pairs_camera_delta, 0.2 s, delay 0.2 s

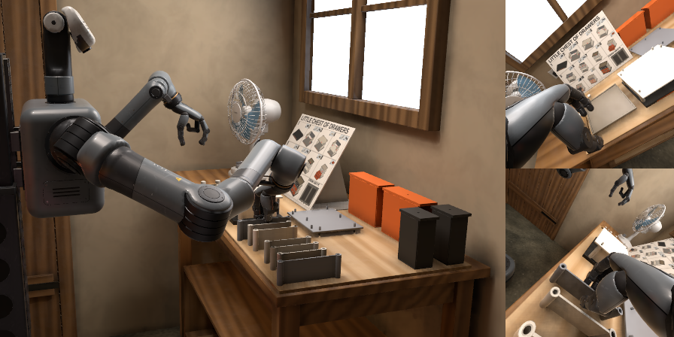R 31 146 1494, -4 96 28, -35 -28 89, 19, tips 17 29 124, 25 65 125, 6 64 125, -13 40 66. L -204 -93 1855, -1 98 21, -93 7 -36, 50, tips 17 -13 124, 27 -80 125, 6 -80 124, -13 -40 67. Base. Camera 1262, 1 -98 -21

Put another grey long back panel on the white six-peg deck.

R: position x=+0 y=+1 z=+0 rotation rx=+0.0 ry=+0.1 rz=-0.1 grip=-11 thumb thumb_x=+0 thumb_y=+6 thumb_z=+0 index index_x=-1 index_y=-6 index_z=+0 middle middle_x=+0 middle_y=-5 middle_z=+0 ring ring_x=+0 ring_y=+0 ring_z=+0 | L: grip=-1 thumb thumb_x=+0 thumb_y=+0 thumb_z=+0 index index_x=+0 index_y=+0 index_z=+0 middle middle_x=+0 middle_y=+0 middle_z=+0 ring ring_x=+0 ring_y=+0 ring_z=+0 | base forward=+0 left=+0 turn_left=+0.0
